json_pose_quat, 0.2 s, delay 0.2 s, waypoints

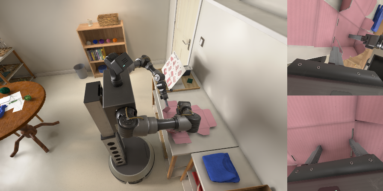R 488 -70 15, 0 0 -100, -2 -100 0, 88. L 452 142 69, 12 -65 -75, -10 -76 64, 0. Base. Camera 107 -677 1127, 10 69 -72, 98 -20 -5
{"right": {"position": [0.488, -0.070, 0.015], "rotation": [0.000, 1.000, -0.008, 0.002], "gripper": 0.088}, "left": {"position": [0.452, 0.142, 0.069], "rotation": [0.346, 0.935, -0.028, 0.073], "gripper": 0.000}, "base": [0.000, 0.000, 0.000]}

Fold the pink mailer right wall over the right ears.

{"right": {"position": [0.487, -0.070, 0.010], "rotation": [-0.003, 1.000, -0.005, 0.001]}, "left": {"position": [0.485, 0.152, 0.118], "rotation": [0.254, 0.953, 0.160, 0.045], "gripper": 0.040}}
